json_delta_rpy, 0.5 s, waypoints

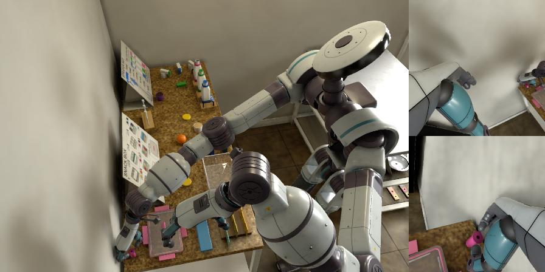R 926 176 42, 0 0 -100, 77 64 0, 20, tips 24 30 133, 25 86 135, 9 54 93. L 664 446 633, 0 0 -100, -100 0 0, 119, tips 21 14 152, 30 -130 154, 6 -130 154. Base. Camera 707 831 1398, -12 -67 -73, -98 21 -3

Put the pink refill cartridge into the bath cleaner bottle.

{"right": {"position": {"x": 0.3, "y": -0.1, "z": 0.4}, "grip": 0.09, "thumb": {"thumb_x": 0.0, "thumb_y": 4.8, "thumb_z": 0.0}, "index": {"index_x": 0.4, "index_y": -8.6, "index_z": 0.1}, "middle": {"middle_x": -0.8, "middle_y": 0.0, "middle_z": 0.2}}, "left": {"position": {"x": -0.1, "y": 0.2, "z": 0.2}}}
